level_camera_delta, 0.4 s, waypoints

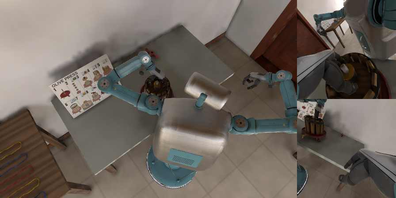R 666 1161 663, -28 94 -20, -58 -1 81, 14, tips 15 26 124, 15 67 125, 6 44 74. L 72 1171 670, -8 96 -25, -99 -4 15, 46, tips 15 -6 123, 15 -89 123, 7 -43 73. Base. Camera 2107, 1 90 43, 100 -1 0

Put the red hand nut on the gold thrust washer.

R500500500500500500499t500501500i500500500m500500500 L500496500500500500501t500501500i500500499m499500501 B500500500
